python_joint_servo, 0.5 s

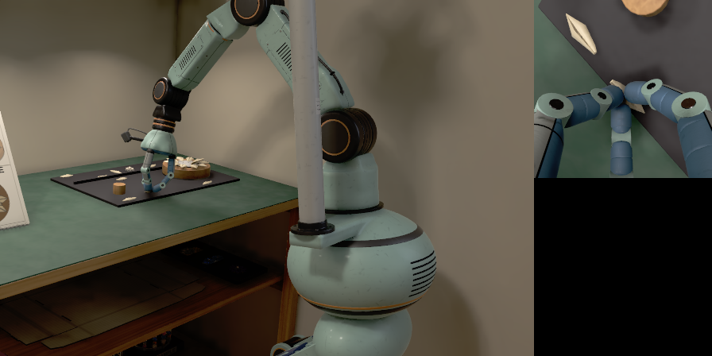R joints -8 28 102 24 43 63, 448 143 34, -8 29 -95, 27 -91 -30, 5, tips 0 -8 145, 11 4 146, -11 5 145. Torso joints 188. Base. Camera -803 1252 518, 60 -76 -25, -77 -63 9
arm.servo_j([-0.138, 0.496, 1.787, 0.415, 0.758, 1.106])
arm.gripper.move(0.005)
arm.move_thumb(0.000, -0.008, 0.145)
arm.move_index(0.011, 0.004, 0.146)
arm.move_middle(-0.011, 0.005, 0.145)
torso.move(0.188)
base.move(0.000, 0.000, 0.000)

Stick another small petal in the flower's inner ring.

arm.servo_j([-0.056, 0.516, 1.595, 0.170, 0.988, 1.319])
arm.gripper.move(0.000)
arm.move_index(0.006, 0.004, 0.144)
arm.move_middle(-0.007, 0.004, 0.144)
